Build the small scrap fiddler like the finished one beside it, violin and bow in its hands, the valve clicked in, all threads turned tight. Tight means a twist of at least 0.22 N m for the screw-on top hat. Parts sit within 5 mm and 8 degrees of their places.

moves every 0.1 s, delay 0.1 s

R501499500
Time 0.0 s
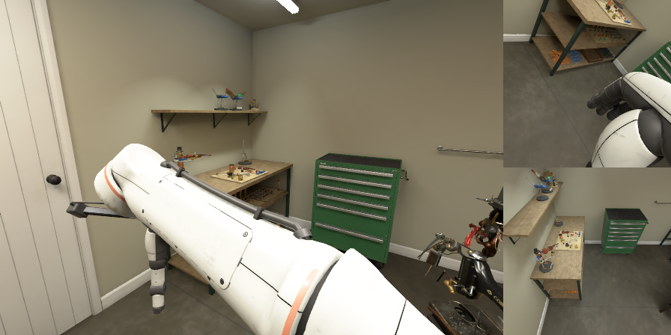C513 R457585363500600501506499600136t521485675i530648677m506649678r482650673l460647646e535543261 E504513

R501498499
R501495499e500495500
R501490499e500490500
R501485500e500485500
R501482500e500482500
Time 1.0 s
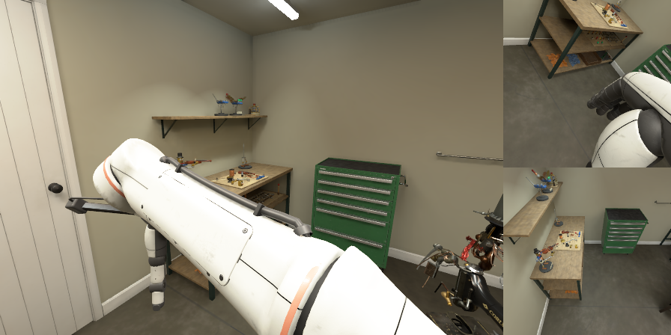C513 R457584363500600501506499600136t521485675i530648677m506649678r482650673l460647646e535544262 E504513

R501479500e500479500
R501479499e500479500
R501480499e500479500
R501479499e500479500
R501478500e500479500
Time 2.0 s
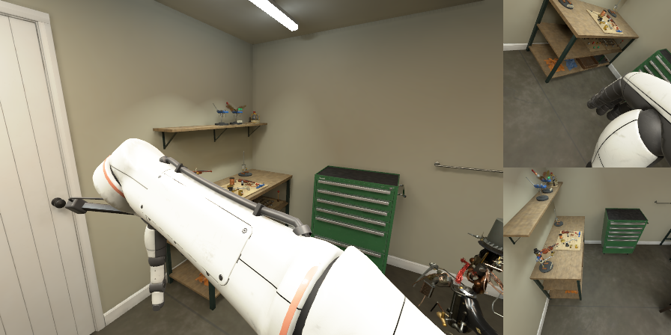C513 R457583363500600501506499600136t521485675i530648677m506649678r482650673l460647646e535545262 E504513

R502479499e500480500
R501478499e500480500
R501479499e500480500
R501480500e500480500
R501480500e500480500
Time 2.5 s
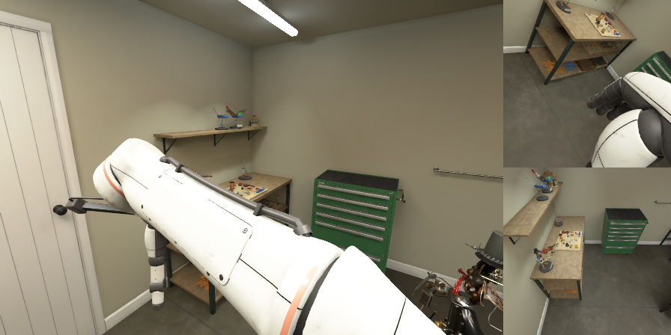C513 R457584363500600501506499600136t521485675i530648677m506649678r482650673l460647646e535544261 E504513

R501480500e500480500
R501479499e500480500
R501479499e500480500
R501480499e500480500
R502483499e501480499
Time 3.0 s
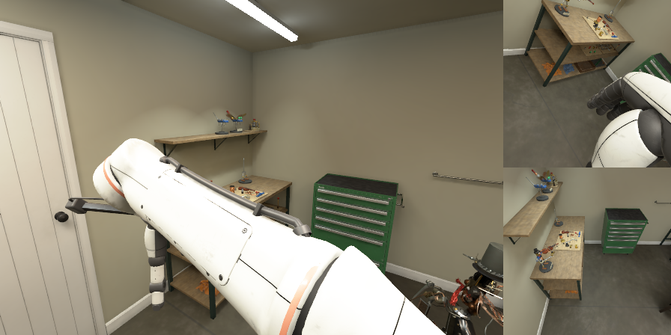C513 R457584363500600501506499600136t521485675i530648677m506649678r482650673l460647646e535544262 E504513

R502487500e501482499
R501492500e501489500
hold
hold
hold
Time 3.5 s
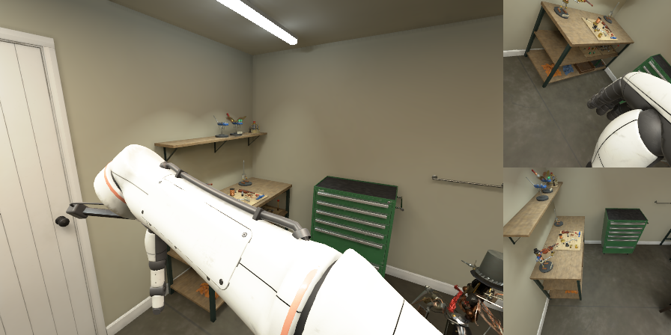C513 R457586363500600501506499600136t521485675i530648677m506649678r482650673l460647646e535543261 E504513

hold
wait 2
B503499501
B508499501
B514498502
B518497503
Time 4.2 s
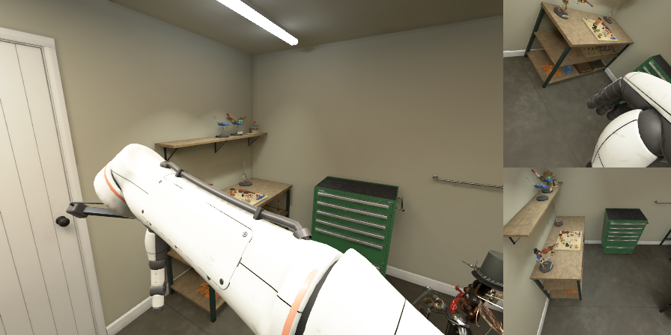C513 R457585363500600501506499600136t521484675i530648677m506649678r482650673l460647646e535543262 E504513

B523496504
B528495505
B532494506
B537493507
B541493507
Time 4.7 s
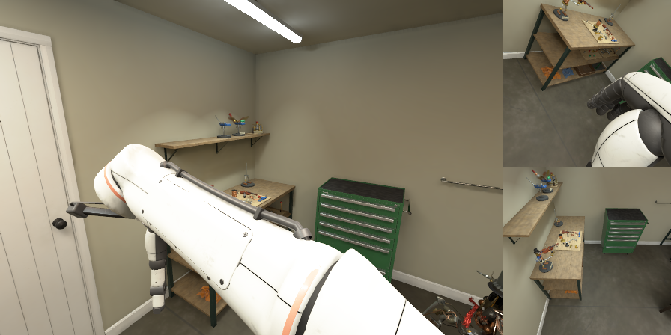C513 R457585363500600501506499600136t521484675i530648677m506649678r482650673l460647646e535543261 E504513

B545492508
B549492508
B553491509
B555491510
B558490511
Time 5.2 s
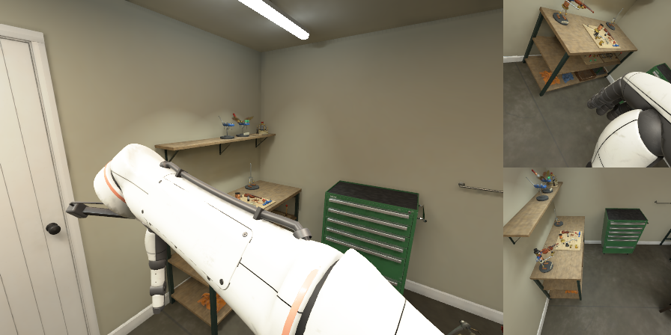C513 R457585363500600501506499600136t521484675i530648677m506649678r482650673l460647646e535543261 E504513

B562489511
B565489511
B567489512
B568489512
B571488512
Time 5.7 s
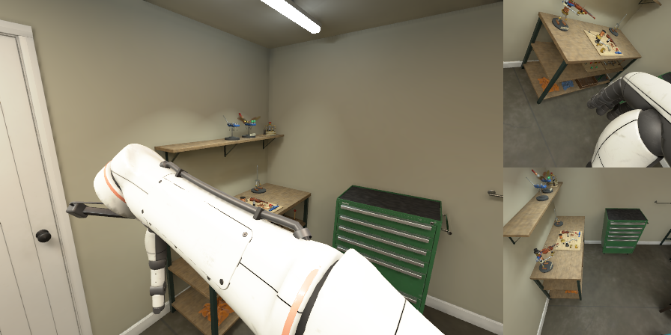C513 R457585363500600501506499600136t521484675i530648677m506649678r482650673l460647646e535543261 E504513

B571488512
B572487513
B573487513
B573488513
B573488513
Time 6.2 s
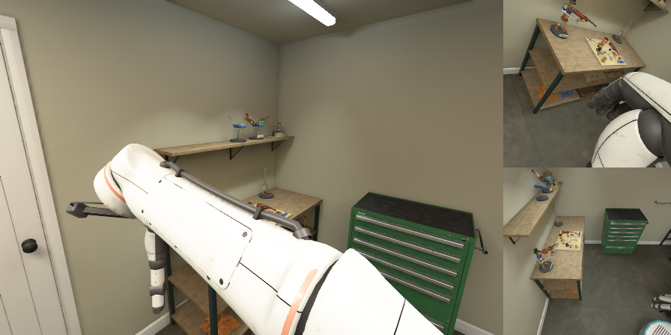C513 R457585363500600501506499600136t521484675i530648677m506649678r482650673l460647646e535543261 E504513

B573488513
B571488512
B570488512
B569488512
R502499499 B567489512
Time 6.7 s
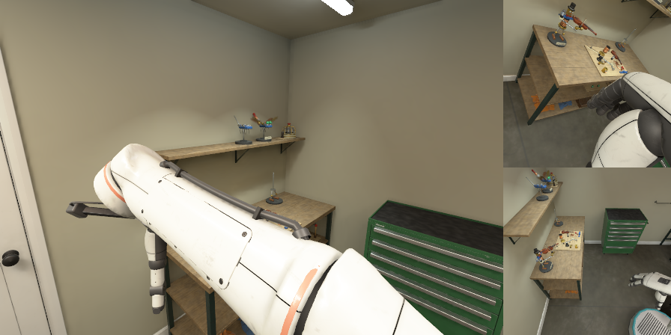C513 R457585363500600501506499600136t521484675i530648677m506649678r482650673l460647646e535543261 E504513

B564489512
B562490511
B560490510
B557490510
B553491510
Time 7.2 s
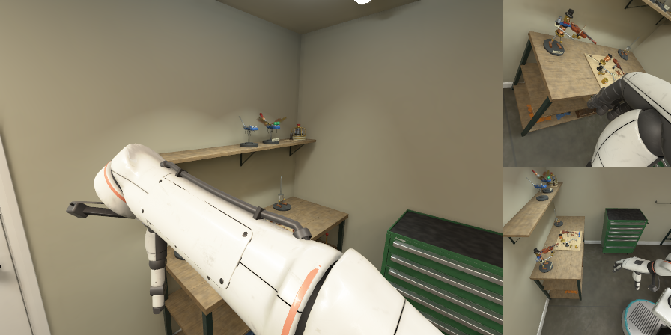C513 R457585363500600501506499600136t521484675i530648677m506649678r482650673l460647646e535543261 E504513

B550491509
B546492508
B542493507
B537494506
B534494506
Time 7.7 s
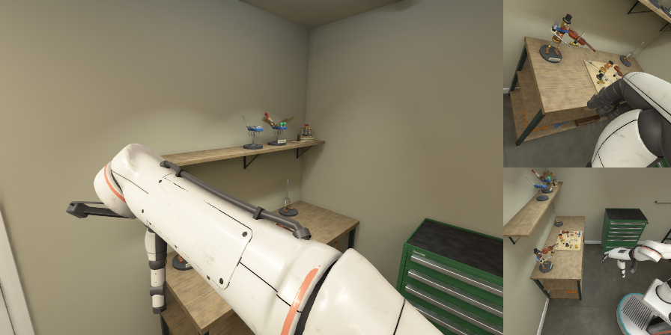C513 R457585363500600500506500600136t521484675i530648677m506649678r482650673l460647646e535543261 E504513

B529495505
B524496504
B519496504
B514497503
B509498502
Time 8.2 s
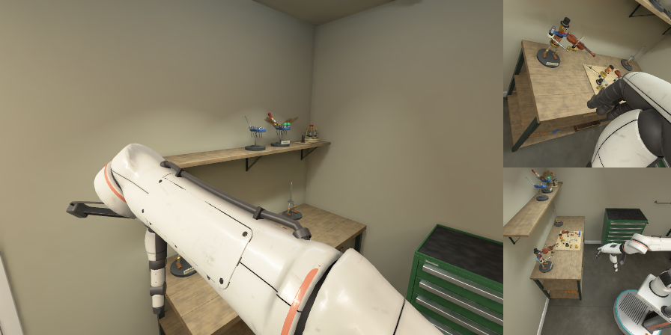C513 R457585363500600500506500600136t521484675i530648677m506649678r482650673l460647646e535543261 E504513

B505500501
B503499500
B505498500
B509495502
B514493503
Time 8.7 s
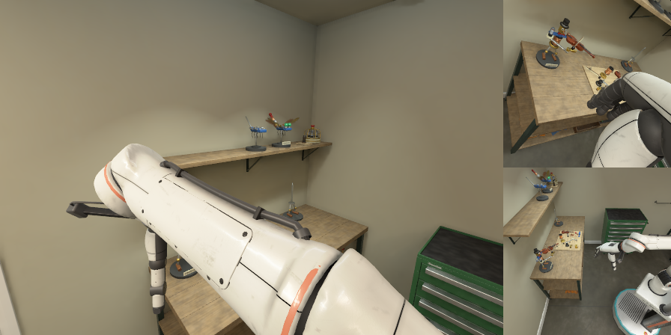C513 R457585363500600501506499600136t521484675i530648677m506649678r482650673l460647646e536543262 E504513

B519490504
B523488504
B527487505
B532485506
B535483507
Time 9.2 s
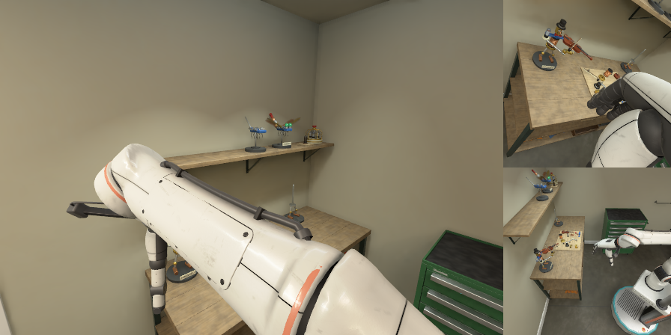C513 R457585363500600501506499600136t521484675i530648677m506649678r482650673l460647646e535543261 E504513

B539480508
B543479508
B547477508
B549476509
B552475510
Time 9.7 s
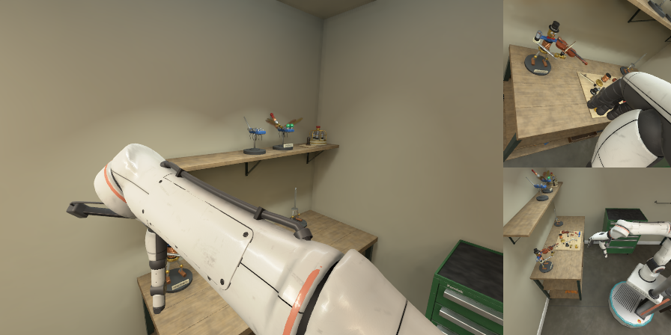C513 R457585363500600501506499600136t521484675i530648677m506649678r482650673l460647646e536543261 E504513

B555474511
B558472511
B560470511
B561470512
B563469512
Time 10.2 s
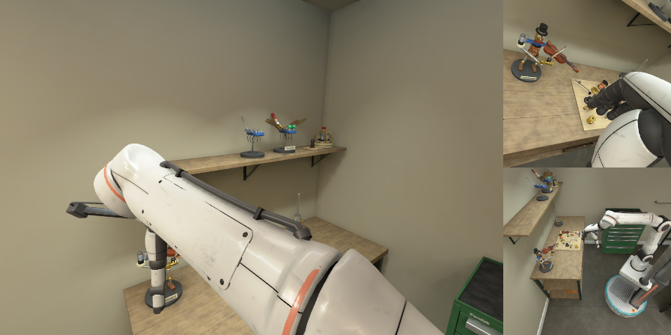C513 R457585363500600501506499600136t521484675i530648677m506649678r482650673l460647646e535543261 E504513

B565469512
B566468512
B566468513
B566468513
B567468513
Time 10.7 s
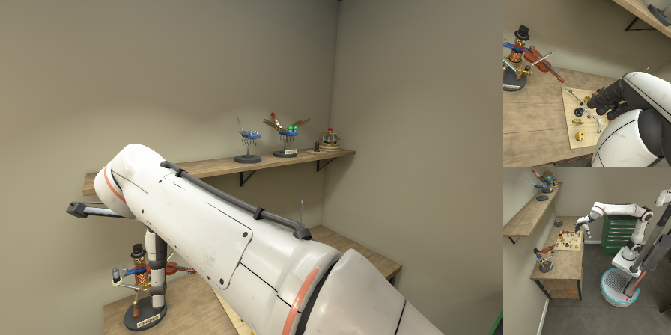C513 R457585363500600501506499600136t521484675i530648677m506649678r482650673l460647646e535543261 E504513

B567468512
B566468512
B564468512
B564469513
B562470512
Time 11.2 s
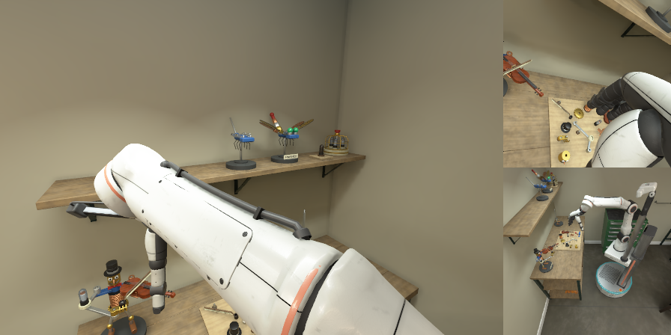C513 R457585363500600501506499600136t521484675i530648677m506649678r482650673l460647646e535543261 E504513

B561471512
B558472511
B555473510
B553474510
B550475510
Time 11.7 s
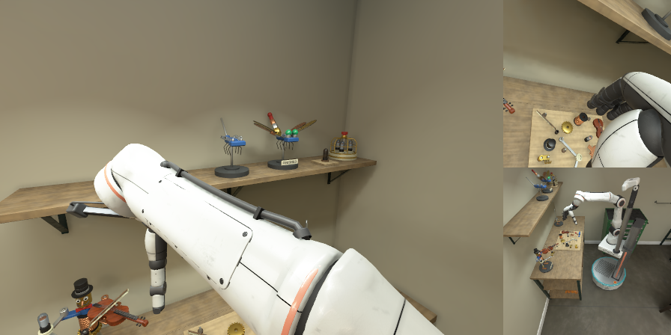C513 R457585363500600500506500600136t521484675i530648677m506649678r482650673l460647646e535543261 E504513

B547477509
B544478508
B540480507
B537482507
B532485506
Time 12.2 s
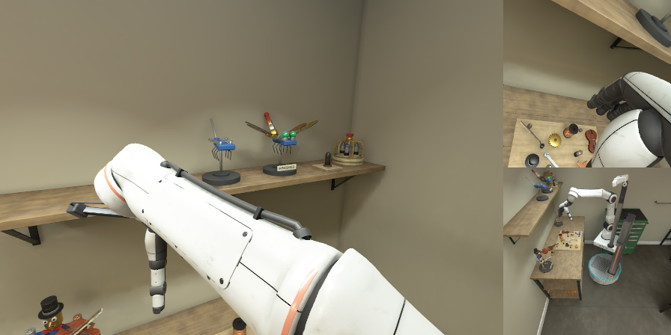C513 R457585363500600500506500600136t521484675i530648677m506649678r482650673l460647646e535543261 E504513

B529486506
B524488505
B519490504
B515493503
B511495502
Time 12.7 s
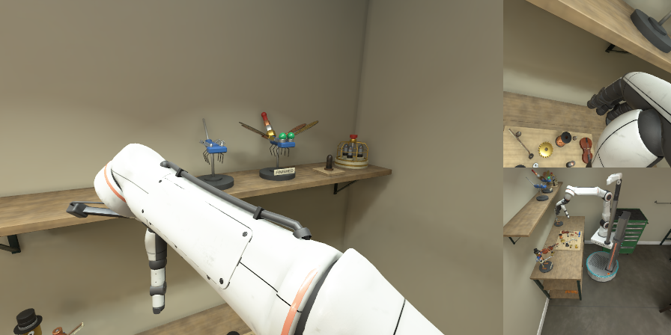C513 R457585363500600500506500600136t521484675i530648677m506649678r482650673l460647646e535543261 E504513

B507497501
hold
hold
hold
E499512
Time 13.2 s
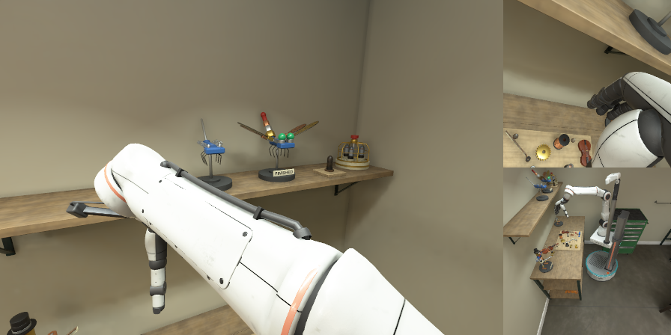C513 R457585363500600500506500600136t521484675i530648677m506649678r482650673l460647646e535543261 E504513

E495539
E491571
E488595
E488601
E490587
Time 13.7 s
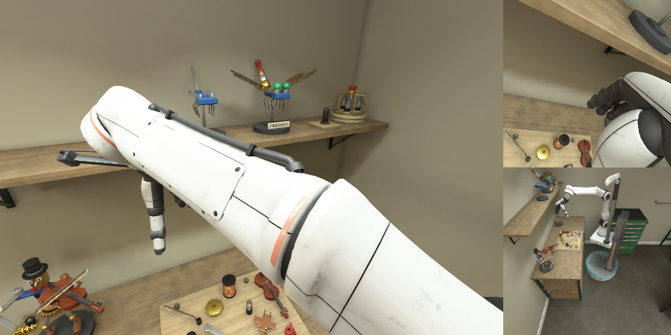C527 R453580362500600501503499600136t521484675i530648677m506649678r482650673l460647646e534538263 E502527

E493556
hold
hold
hold
hold
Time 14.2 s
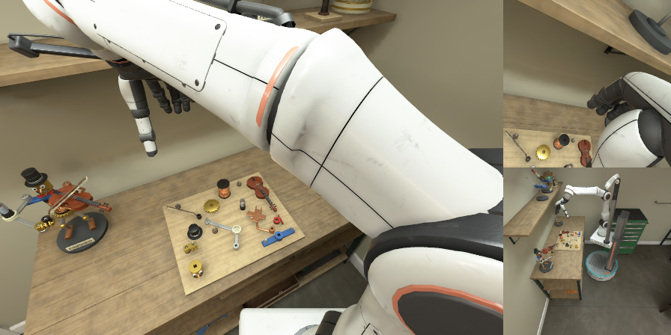C545 R449574363500600501500499600136t521484675i530648677m506649678r482650673l460647646e533532267 E500545

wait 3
Ri499500500m500491500r500498500
Ri496500500m500463493r500472500l501489505
Ri493500499m501428466r501427480l505450508
Ri493500499m503427436r503413438l510415480
Rm503456443r503443427l509424439
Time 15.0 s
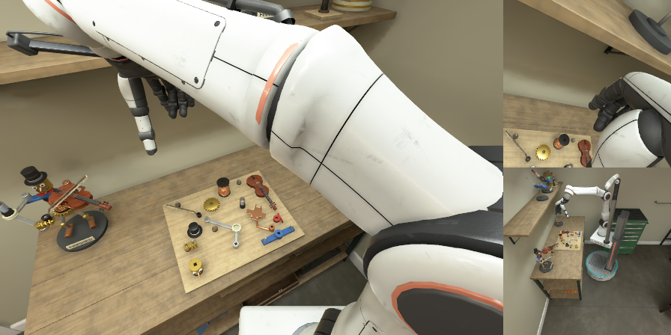C545 R449574363500600500500500600113t521485675i524648677m506590657r483594664l463613655e533532267 E500545

Rm502486468r503481450l507463438
Rm500497490l501495463
Rm500499493r500500497l500502487
Rr500501494l501501494
Rr500500497l500500497
